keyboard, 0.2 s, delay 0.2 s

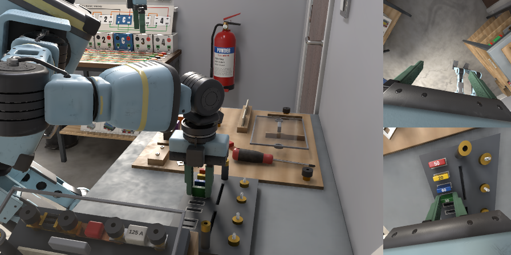R 16 415 654, 0 100 1, 97 0 -22, 28. L -211 209 1531, 0 100 0, 32 0 -95, 110. Base. Camera 1255, 0 39 92, 100 0 0

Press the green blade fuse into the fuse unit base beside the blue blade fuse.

R> d1 r8 w2 x28
